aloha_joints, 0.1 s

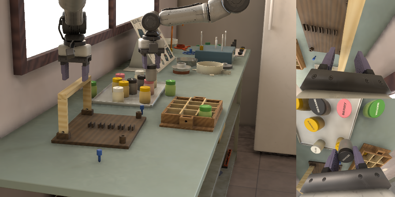R joints -29 3 -23 108 -9 -80 69, 168 -119 149, 0 -1 -100, -72 -69 1, 39. L joints -13 54 -45 114 26 -65 -18, 199 309 179, 0 0 -100, 93 36 0, 55. Torso joints 673. Base. Camera -806 1523 539, 50 -83 -27, -85 -52 2
[-0.225, 0.936, -0.781, 1.991, 0.453, -1.142, -0.309, 0.58, -0.514, 0.060, -0.398, 1.887, -0.151, -1.396, 1.212, 0.42, 0.673, 0.000, 0.000, 0.000]

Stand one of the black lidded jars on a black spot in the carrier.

[-0.225, 0.936, -0.781, 1.991, 0.452, -1.142, -0.309, 0.58, -0.591, 0.047, -0.471, 1.887, -0.224, -1.337, 1.233, 0.31, 0.673, 0.000, 0.000, 0.000]
